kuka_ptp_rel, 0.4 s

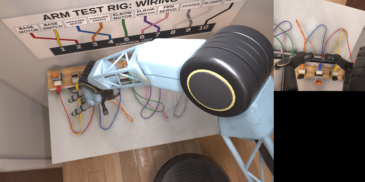R joints -20 54 20 95 -24 33 -40, 650 415 195, 0 7 -100, -2 100 7, 30, tips 0 -28 158, 30 124 158, 0 25 160, -30 124 157. Torso joints 765. Base. Camera 362 338 1157, 28 -8 -96, -27 -96 0

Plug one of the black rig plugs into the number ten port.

PTP_REL {A1 9.39, A2 -4.74, A3 3.66, A4 13.87, A5 -9.97, A6 -6.35, A7 -19.64}
GRIP(30.1)
